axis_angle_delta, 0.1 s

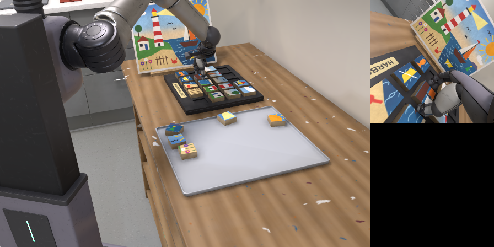R 576 -280 40, 2 -2 -100, 86 51 1, 46, tips 12 9 105, 20 67 105, 5 67 105, -8 36 47. Base. Camera -721 -599 610, 83 25 -51, 26 -96 -5

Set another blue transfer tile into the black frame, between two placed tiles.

position: -0.8 0.0 2.4; rotation: 0.04 0.04 1.00 1.5; gripper: 4.7; thumb: 0.0 -0.1 0.0; index: 0.0 0.2 0.0; middle: 0.0 0.1 0.0; ring: 0.0 -0.1 0.4
base: 0.0 0.0 0.0
